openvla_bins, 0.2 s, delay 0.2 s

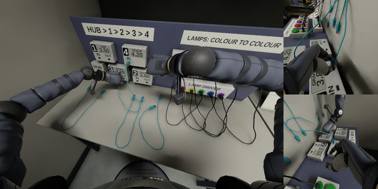R 70 -101 443, 19 -9 98, -97 -20 17, 18, tips 15 24 125, 15 70 125, 7 44 74, -10 40 66, -22 39 59. L -148 -94 674, 22 -8 97, -96 -18 20, 4, tips 15 -33 124, 16 -60 125, 6 -45 63, -10 -43 56, -22 -42 51. Base. Head 0 48. Camera 1322, 0 -67 -74

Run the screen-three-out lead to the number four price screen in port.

128 128 128 128 128 128 48 128 128 128 128 128 128 128 128 128 128 128 128 128 128 128 128 126 131 128 127 128 0 128 128 128 128 128 128 128 128 128 128 128 128 128 128 128 128 128 128 128 128
